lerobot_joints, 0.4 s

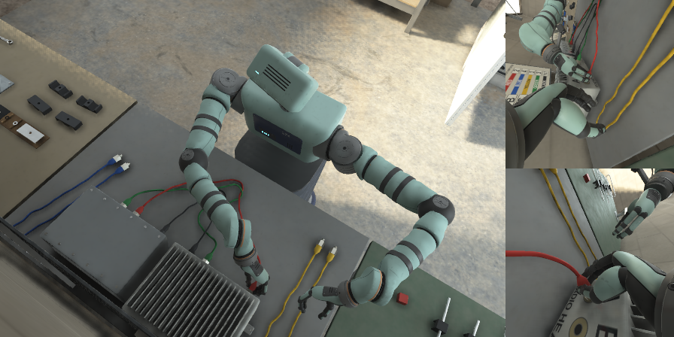R joints 101 8 -54 58 -130 72 132, 593 200 56, 34 0 -94, 3 100 1, 12, tips 14 27 104, 20 52 106, 6 52 105. L joints 83 101 -65 98 -64 59 80, 569 372 106, 48 7 -87, -15 99 0, 34, tips 13 -16 105, 20 -62 106, 5 -63 106. Torso joints 138. Base. Camera 877 270 1141, -49 -22 -85, -54 84 9
{"right_j1.pos": 100.7, "right_j2.pos": 8.2, "right_j3.pos": -53.7, "right_j4.pos": 58.4, "right_j5.pos": -129.8, "right_j6.pos": 72.2, "right_j7.pos": 131.8, "right_grip.pos": 15, "right_thumb_x.pos": 14.1, "right_thumb_y.pos": 27.3, "right_thumb_z.pos": 103.7, "right_index_x.pos": 20.4, "right_index_y.pos": 51.7, "right_index_z.pos": 105.8, "right_middle_x.pos": 6.1, "right_middle_y.pos": 52.0, "right_middle_z.pos": 105.4, "left_j1.pos": 82.9, "left_j2.pos": 101.0, "left_j3.pos": -65.0, "left_j4.pos": 97.7, "left_j5.pos": -63.8, "left_j6.pos": 58.9, "left_j7.pos": 80.1, "left_grip.pos": 42, "left_thumb_x.pos": 12.7, "left_thumb_y.pos": -15.8, "left_thumb_z.pos": 104.9, "left_index_x.pos": 20.3, "left_index_y.pos": -62.4, "left_index_z.pos": 105.6, "left_middle_x.pos": 5.0, "left_middle_y.pos": -62.7, "left_middle_z.pos": 105.6, "t1.pos": 137.8, "forward.pos": 0.0, "left.pos": 0.0, "turn_left.pos": 0.0}

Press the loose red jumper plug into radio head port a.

{"right_j1.pos": 100.9, "right_j2.pos": 8.2, "right_j3.pos": -53.7, "right_j4.pos": 58.4, "right_j5.pos": -129.8, "right_j6.pos": 72.5, "right_j7.pos": 132.1, "right_grip.pos": 20, "right_thumb_x.pos": 14.0, "right_thumb_y.pos": 24.6, "right_thumb_z.pos": 104.1, "right_index_x.pos": 20.0, "right_index_y.pos": 53.9, "right_index_z.pos": 105.9, "right_middle_x.pos": 6.6, "right_middle_y.pos": 54.0, "right_middle_z.pos": 105.4, "left_j1.pos": 82.1, "left_j2.pos": 99.5, "left_j3.pos": -63.8, "left_j4.pos": 93.1, "left_j5.pos": -59.5, "left_j6.pos": 71.4, "left_j7.pos": 60.4, "left_grip.pos": 42, "left_thumb_x.pos": 12.5, "left_thumb_y.pos": -15.8, "left_thumb_z.pos": 104.9, "left_index_x.pos": 21.1, "left_index_y.pos": -63.2, "left_index_z.pos": 105.4, "left_middle_x.pos": 5.0, "left_middle_y.pos": -63.5, "left_middle_z.pos": 105.5, "t1.pos": 137.8, "forward.pos": 0.1, "left.pos": 0.0, "turn_left.pos": 0.0}
